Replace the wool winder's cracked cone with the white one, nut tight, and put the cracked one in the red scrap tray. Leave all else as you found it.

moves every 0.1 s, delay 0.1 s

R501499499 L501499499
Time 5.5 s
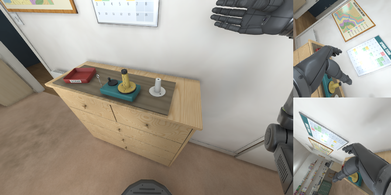C544 R556500342401488509508505600096t515488623i521606624m504606625r487607622l472604602e612577283 L412508300564486575575493435096t515512623i521394624m504394625r487393622l472396602e372587247

B500502499
B500508496
B501517493
B501527489
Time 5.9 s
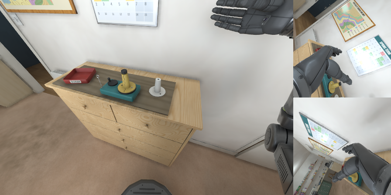C544 R556500342401488509508505600096t515488623i521606624m504606625r487607622l472604602e612577284 L412507300564486576576494435096t515512623i521394624m504394625r487393622l472396602e372587247

B502536486
B502543483
B503549480
B503554477
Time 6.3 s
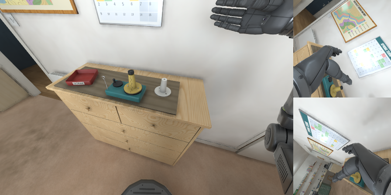C544 R556500342401488509508505600096t515488623i521606624m504606625r487607622l472604602e614577284 L411508300564486576576493435096t515512623i521394624m504394625r487393622l472396602e374587246

L500499500 B504560475
B504563474
B504567473
B504569471
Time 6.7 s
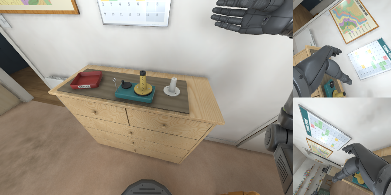C544 R556500342401488509508505600096t515488623i521606624m504606625r487607622l472604602e612577283 L412508300564486576576494435096t515512623i521394624m504394625r487393622l472396602e372587247

B504568472
B504568472
B504565473
B504563474
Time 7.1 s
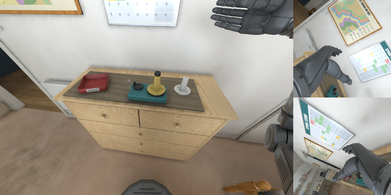C544 R556500342401488509508505600096t515488623i521606624m504606625r487607622l472604602e613577283 L412508300564486575575493435096t515512623i521394624m504394625r487393622l472396602e373587247

B503559476
B503553478
B503547480
R503500500 B502539483
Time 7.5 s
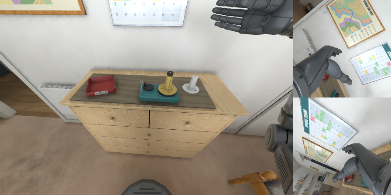C544 R556500342401489509508505600096t515488623i521606624m504606625r487607622l472604602e613577283 L412508300564485575575493435096t515512623i521394624m504394625r487393622l472396602e373587247

B501532487
B501523491
B501515494
hold
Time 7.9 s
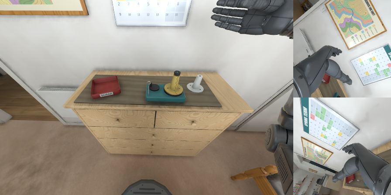C544 R556500342401488509508505600096t515488623i521606624m504606625r487607622l472604602e614577283 L412508300564486575575493435096t515512623i521394624m504394625r487393622l472396602e374586247

hold
hold
hold
hold
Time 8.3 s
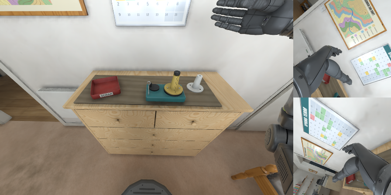C544 R556500343401488509508505600096t515488623i521606624m504606625r487607622l472604602e612577283 L412508300564486575576494435096t515512623i521394624m504394625r487393622l472396602e372587247

hold
hold
hold
hold
hold
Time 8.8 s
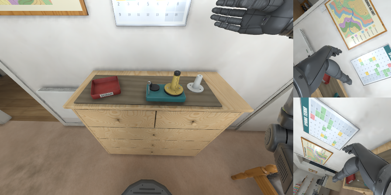C544 R556500342401488509508505600096t515488623i521606624m504606625r487607622l472604602e612577283 L412508300564486575575493435096t515512623i521394624m504394625r487393622l472396602e372587247

Ri501500500r500492501l500499501
Ri502500500m501500500r500462496l502480507
Rm502500500r502438471l505448498
Rm502500500r503449450l507439471
Ri501500500r503476452l505461452
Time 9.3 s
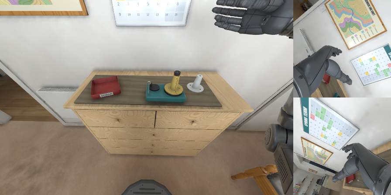C544 R556500342401488509508505600096t515488623i523605624m505606625r487564614l474578609e612577283 L412508300564486575575493435096t515512623i521394624m504394625r487393622l472396602e372587247

Rl502488465
Rr500500492l500501484
Rr500500498l500501496
R501504499500501497500t500505501i500491501m500494500l500501497 L498501508499503500500t500495501i500505501m500506500r500506500l500504502
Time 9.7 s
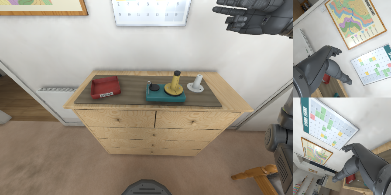C544 R556500342401488509508505600096t515488623i524605624m506606625r490540567l479538563e612577283 L412508300564486575575493435096t515512623i521394624m504394625r487393622l472396602e372587247

R501512500499503493500t500511501i500486501m500489500 L495505523497508500500t500489501i500511501m500511500r500511500l500508504
R502520500498506488500t500511501i500487500m500488500 L495510539495513501500t500489501i500513501m500512500r500512500l500507504
R503525500497508485500t500513500i500489500m500488500 L498513549494516502500t500488500i500512500m500512500r500512500l500505502
R505527499497508483500t500512500i500495500m500488500 L506513553494518503500t500488500i500511500m500512500r500512500l501506503
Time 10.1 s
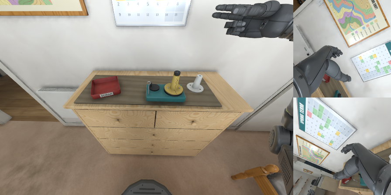C544 R556505343401497513513506599081t515498624i524592625m506596625r490540566l478539560e615577281 L410510308571489569569491428082t515502624i521406626m504404625r488404622l472403606e373589248

R506529499496508483500t500506500i500495500m500490500 L515513553496519504500t500488500i500511500m500512500r500512500l501508503
R508529498496508483500t500505500i500496500m500495500 L524511550498519506500t500488500i500511500m500512500r500512500l500512502
R510530498496508483500t500506500 L532510548498519507500t500489500i500511500m500512500r500511500l500514501
R512529497496508483500t501521498i499490499m500492498r500500498l501500498 L538508544499518508500t500492500i500505500m500505500r500505500l500511500e499476526
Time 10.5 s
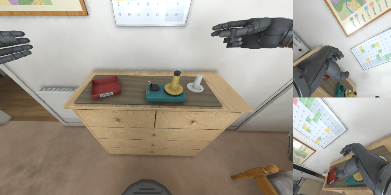C544 R558517343405521524525506597061t515508624i524584625m506583625r490540566l478539560e621575275 L416516329587497549548489413053t515487624i521420626m504420625r488419622l473413609e373586251

R513528496496508483500t500501500i500499500m500499500r500501500l501500500 L542507540501517508500t500498500i500504500m500504500r500504500l500504500e508484538
R514528495496508482500 L547506537502517509500t500498500l500503500e518490549
R516529495495508483500r500500501 L551505533502517510500t500493499i500506499m500503499
R517528494495508483500 L554503528503517511500t500499500i500501500m500501500l500501500
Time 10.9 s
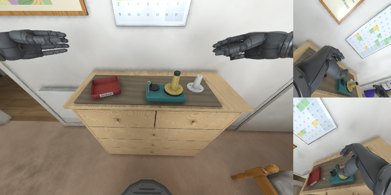C544 R564530342416544532537504593051t515515624i523581625m506581625r490540566l479539559e626572268 L433520345596508526526494404039t515481625i521427626m504427625r488426622l472423609e375578264

R517528492495507484500 L556502524504516512500i500499500l500501500
R514529492496506487500e508500483 L557501520505516512500t500502500
R509532495498504492500 L558502517505515513500
R503526497 L557503514505515513500
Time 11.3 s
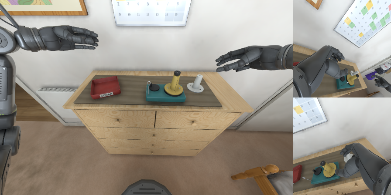C544 R571543340431563536547501588056t515511624i524582625m506582625r490540566l479539560e630570260 L454522354597522503503501400036t515479624i521428625m504428625r488427622l472425609e388575284

R501514498500500499500 L557503511506514513500
L556503508507514513500
L554504506507513513500
L553505504507513514500
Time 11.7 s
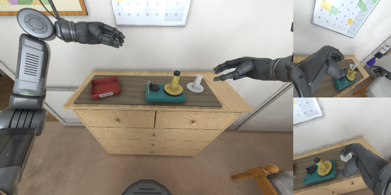C544 R572550339433565537548500588056t515511624i524582625m506582625r490540566l479539560e631572255 L477525359591540486482507402036t515479624i521428625m504428625r488427622l472425609e402568298

L551506502508512514500
L548506499508512514500
L546507498508511514500
L543508497509511514500
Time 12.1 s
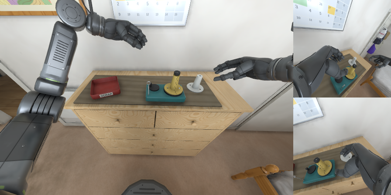C544 R572550339433565537548500588056t515511624i524582625m506582625r490540566l479539560e631572255 L500529360575561475460512409036t515479624i521428625m504428625r488427622l472425609e421558308

L541509497509510515500
L538509497509510515500
L535508497509510515500
L532509497510510515500
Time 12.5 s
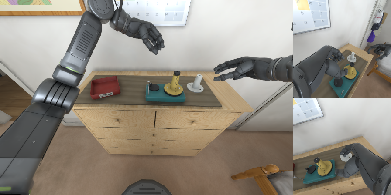C544 R572550339433565537548500588056t515511624i524582625m506582625r490540566l479539560e631572255 L514533359559576473447512416036t515479624i521428625m504428625r488427622l472425609e431552310

L530509496510509515500
L526509497510508515500
L523509498511508515500
L520508499511507515500
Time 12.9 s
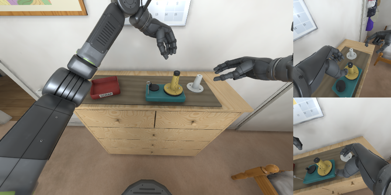C544 R572550339433565537548500588056t515511624i524582625m506582625r490540566l479539560e631572255 L526538358538590478433510426036t515479624i521428625m504428625r488427622l472425609e443544311

L518507500511507516500e523475494
L515506500511507516500e518470492
L511507501511507516500e516471491
L508513501510505513500e511481494
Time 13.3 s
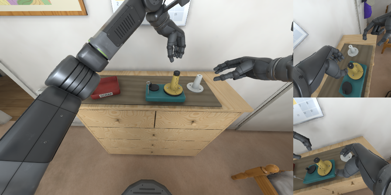C544 R571550339433565537548500588056t515511624i524582625m506582625r490540566l479539560e631572255 L533542359512599491423504436036t515479624i521428625m504428625r488427622l472425609e454532308

L506522502508503509500e502490497
L503523501505502505500e498497500
hold
L499502499
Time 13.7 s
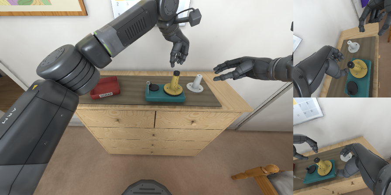C544 R571550339433565537548500588056t515511624i524582625m506582625r490540566l479539560e630572256 L535550361500600500420500439036t515479624i521428625m504428625r488427622l472425609e454530308

L499499498500500500500
hold
hold
hold
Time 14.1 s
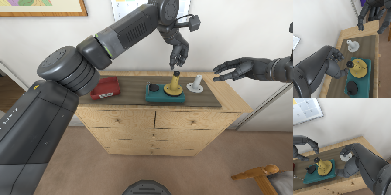C544 R571551339433565537548500588056t515511624i524582625m506582625r490540566l479539560e631572255 L535551361500600500420500440036t515479624i521428625m504428625r488427622l472425609e454530308

R498498499 L498498498
R498497499 L497497498
hold
hold
hold
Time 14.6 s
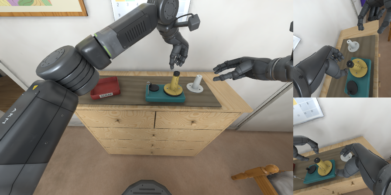C544 R571550339433565537548500588056t515511624i524582625m506582625r490540566l479539560e631572256 L535550361500600500420500440036t515479624i521428625m504428625r488427622l472425609e453530308

L506506490e498496499
L512513482e498497500
L514517478
L513515480
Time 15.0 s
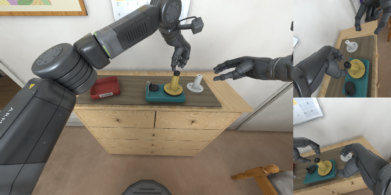C544 R571550339433565537548500588056t515511624i524582625m506582625r490540566l479539560e631572256 L537553357500600500420500440036t515479624i521428625m504428625r488427622l472425609e452529307

L510512485
L506508487
L502503484
L497500482
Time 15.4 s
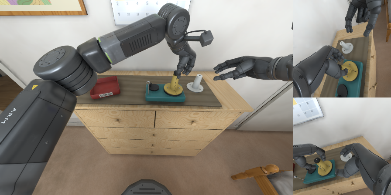C544 R571550339433565537548500588056t515511624i524582625m506582625r490540566l479539560e630572256 L542558351500600500420500440036t515479624i521428625m504428625r488427622l472425609e452530308

L486498499
L476498523
L467499536
R498499500 L464500536r499505499
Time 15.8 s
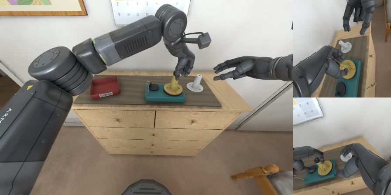C544 R571550339433565537548500588056t515511624i524582625m506582625r490540566l479539560e630572256 L538558351500600500420500440036t515479624i521428625m504428625r488422622l472425609e448531309

L482500523e501500500
L506499509i499507499
L517497498
hold
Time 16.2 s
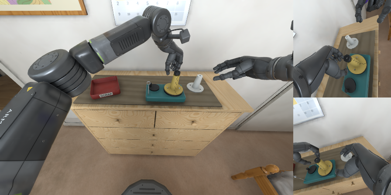C544 R571550339433565537548500588056t515511624i524582625m506582625r490540566l479539560e631572256 L533558360500600500420500440036t515479624i521427625m504428625r487427621l472425609e449532308

hold
hold
hold
hold
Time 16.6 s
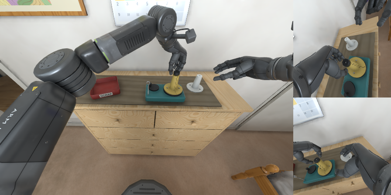C544 R571550339433565537548500588056t515511624i524582625m506582625r490540566l479539560e630572256 L535558360500600500420500440036t515479624i521428625m504428625r487427621l472425609e450532309

L514499480
L525500463
L520499458500501500500
L503499470500501500500
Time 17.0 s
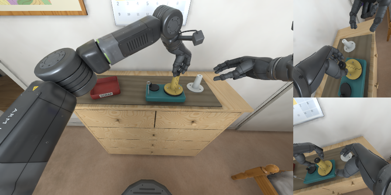C544 R571550339433565537548500588056t515511624i524582625m506582625r490540566l479539560e631572256 L540558354500600500420500440036t515479624i521428625m504428625r487427621l472425609e452531308

L485498498e489499501
L475499524499502500500e491502501
L467499537499502500500
L465500539500501500500
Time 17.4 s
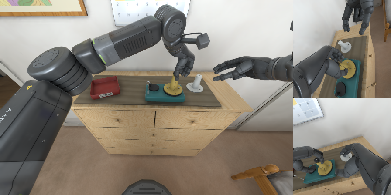C544 R571550339433565537548500588056t515511624i524582625m506582625r490540566l479539560e630572256 L538558351500600500419500442036t515479624i521428625m504428625r489421622l472425609e448531309

L487500536500501500500
L514500530500501500500e544495495
L531499503e538485492
L530497475501501500500e511482493
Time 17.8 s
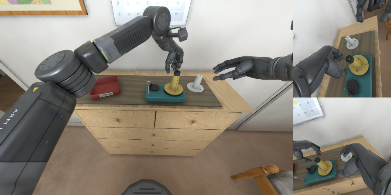C544 R571549339434565537548500588056t515511624i524582625m506582625r490540566l479539560e631572256 L534558364500600499417500444036t515479624i521427625m504428625r487427621l472425609e454532308

L527497459501502500500e500486496
L529498455500503499500e505492496
L512498459t509491500e492493499
L480499468500501500500t503497500e464493501
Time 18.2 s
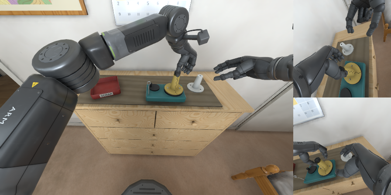C544 R571549339433565537548500588056t515511624i524582625m506582625r490540566l479539560e631572256 L546558353500600500416500446039t513482624i521428625m504428625r487427621l472425609e457526306

L464498495500501500500t500499500
L467499524500502500500
L472499540499502500500t499500500
L467500545499501500500
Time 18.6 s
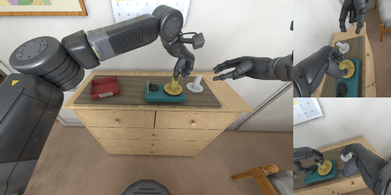C544 R571550339433565537548500588056t515511624i524582625m506582625r490540566l479539560e631572257 L538558349500600500414501449036t516479624i521428625m504428625r489422622l472425609e446526307

L483501539r499505500
L509500533500500500500r500501500
L530499508501501501500
L529498479501502501500r500499500e518494496
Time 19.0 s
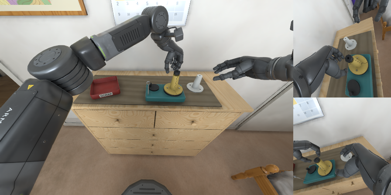C544 R571550339433565537548500588056t515511624i524582625m506582625r490540566l479539560e631572256 L534558364501600499414500450036t515479624i521427625m504428625r487428622l472425609e453530308

L524498460
L525498454500502499500
L516498457500502499500t511492500
L486498466500502500500
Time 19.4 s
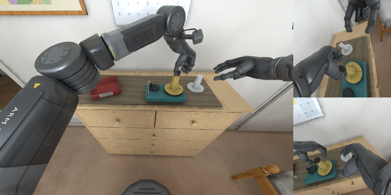C544 R571549339433565537548500588056t515511624i524582625m506582625r490540566l479539560e631572255 L544558354500600500412500452040t512482624i521428625m504428625r487427622l472425609e456528306

L465498488500502500500t501499500e460498503
L467498518t499500500e481503502
L474499538499502499500e500509503
L472501547e505512504
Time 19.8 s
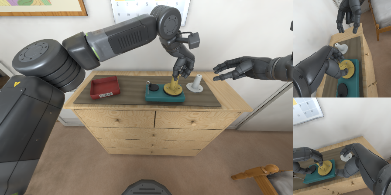C544 R571550339433565537548500588056t515511624i524582625m506582625r490540566l479539560e631572256 L538557348500600500411500455036t516479624i521428625m504428625r489423622l472425609e446527308

L480500542500500501500r499507499e516507502
L503500533500500501500i499503500r500502500e540502497
L526499517500501500500i499506500
L530498489501502500500i500501500
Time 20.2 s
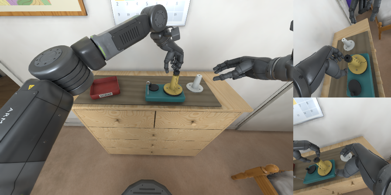C544 R571550339433565537548500588056t515511624i524582625m506582625r490540566l479539560e631572256 L533558364500600499410500456037t515479624i521427625m504427625r487427621l472425609e453530308

L522498464
L518498453501502500500
L519498452t511495501e492491499
L497498462500502500500t508493500e475489498
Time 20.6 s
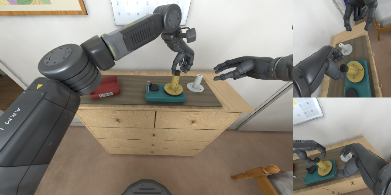C544 R571549339433565537548500588056t515511624i524582625m506582625r490540566l479539560e631572255 L544557352500600500409500459039t513482624i521428625m504428625r487427622l472425609e456528306

L470499479t501498500e459493501
L464500509499502499500e471504503
L473499534499502499500
L478500546500502500500
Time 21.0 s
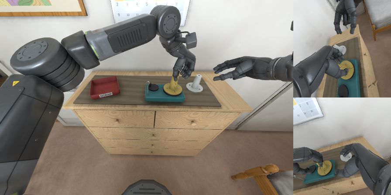C544 R571550339433565537548500588056t515511624i524582625m506582625r490540566l479539560e630572256 L537557347500600500408500461036t516479624i521428625m504428625r488426622l472425609e445527308

L477501547500500501500
L493501535500500501500
L516500523e550498492
L530498505500501500500
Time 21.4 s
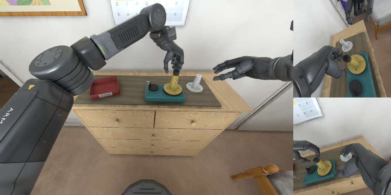C544 R571550339433565537548500588056t515511624i524582625m506582625r490540566l479539560e630572256 L533558364500600499407500464037t515479624i521427625m504428625r487427622l472425609e457530307

L524497484501502500500
L513498467
L510498458
L518498452500502499500t510496501e488492500
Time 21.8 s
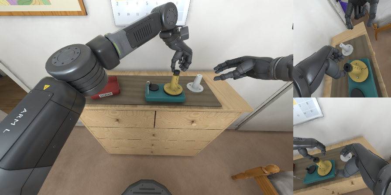C544 R571550339433565537548500588056t515511624i524582625m506582625r490540566l479539560e630572255 L540557360499600500406499465040t506482624i521427625m504428625r487427622l472425609e459529306

L503498458t510492500e478492500
L474499473500502500500t502497500e459495502
L462500503499502500500t499500500e467503504
L472499531e498507503
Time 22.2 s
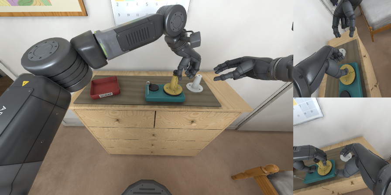C544 R571550339433565537548500588056t515511624i524582625m506582625r490540566l479539560e630572256 L540557346499600501405500468036t517478624i521428625m504428625r487427622l472425609e447526307

L482500545499502500500
L478501549
L488500532
L505500510500499500500
